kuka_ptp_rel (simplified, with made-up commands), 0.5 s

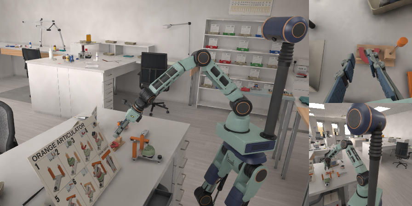R joints 22 41 20 91 126 -23 56, 716 -139 105, 54 -21 -82, -36 -93 0, 31. Torso joints 401. Base. Camera 925 1086 701, -31 -90 -32, -95 31 5

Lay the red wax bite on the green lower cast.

PTP_REL {A1 -3.27, A2 7.44, A3 -4.39, A4 -4.45, A5 -4.22, A6 3.45, A7 4.03}
